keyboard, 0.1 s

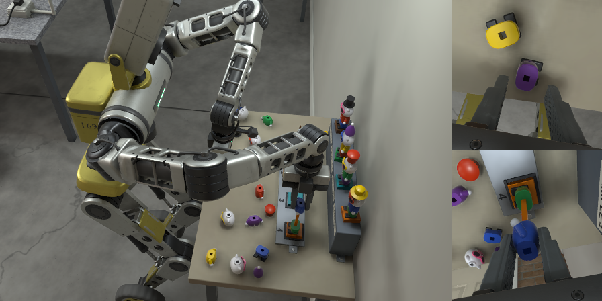R 195 962 646, -3 98 -19, 99 0 -12, 25. L -6 1050 857, 0 100 0, -19 0 -98, 41. Base. Camera 1110, 0 76 65, 100 0 0

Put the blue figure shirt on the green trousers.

R> f2 x6
